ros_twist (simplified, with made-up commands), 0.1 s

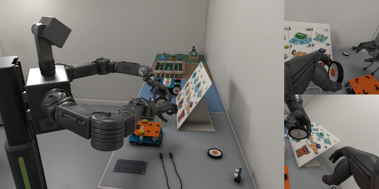R 540 -217 147, 57 9 -82, 81 13 58, 44, tips 13 11 104, 20 68 106, 5 68 105, -8 34 55, -18 33 50. L 577 -48 146, -32 -62 -71, -89 46 0, 57, tips 13 -6 105, 20 -76 106, 5 -75 105, -9 -36 47, -18 -35 42. Base. Camera 87 -1063 645, 33 87 -38, 93 -36 -1

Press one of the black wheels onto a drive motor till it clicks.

right_twist: {linear: {x: 0.000, y: 0.000, z: 0.000}, angular: {x: 0.00, y: 0.00, z: 0.00}}
right_gripper: {position: 0.044}
right_thumb: {thumb_x: 0.000, thumb_y: 0.000, thumb_z: 0.000}
right_index: {index_x: 0.000, index_y: 0.000, index_z: 0.000}
right_middle: {middle_x: 0.000, middle_y: 0.000, middle_z: 0.000}
right_ring: {ring_x: 0.000, ring_y: 0.000, ring_z: 0.000}
right_little: {little_x: 0.000, little_y: 0.000, little_z: 0.000}
left_twist: {linear: {x: 0.000, y: 0.000, z: 0.000}, angular: {x: 0.00, y: 0.00, z: 0.00}}
left_gripper: {position: 0.042}
left_thumb: {thumb_x: 0.000, thumb_y: 0.000, thumb_z: 0.000}
left_index: {index_x: 0.000, index_y: 0.000, index_z: 0.000}
left_middle: {middle_x: 0.000, middle_y: 0.000, middle_z: 0.000}
left_ring: {ring_x: 0.000, ring_y: 0.000, ring_z: 0.000}
left_little: {little_x: 0.000, little_y: 0.000, little_z: 0.000}
cmd_vel: {linear: {x: 0.000, y: 0.000}, angular: {z: 0.00}}
